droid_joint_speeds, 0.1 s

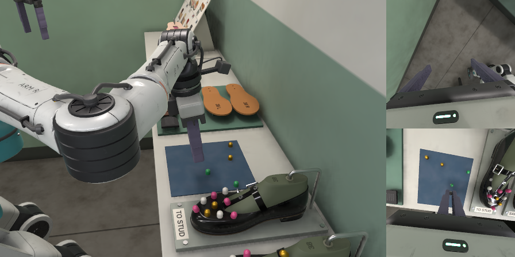R joints 30 91 -29 119 83 -89 69, 365 -454 62, 10 -11 -99, -65 -76 2, 10. L joints -43 123 35 78 116 -83 8, 484 471 139, 0 0 -100, 0 -100 0, 128. Torso joints 282. Camera -99 -832 522, 64 54 -55, 64 -76 0

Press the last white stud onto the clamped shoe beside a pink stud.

[0.08, 1.23, -0.64, 0.46, -0.10, 1.18, -0.07, 1.00, -0.01, 0.01, 0.00, -0.01, 0.01, 0.00, 0.00, 0.00, -0.001]
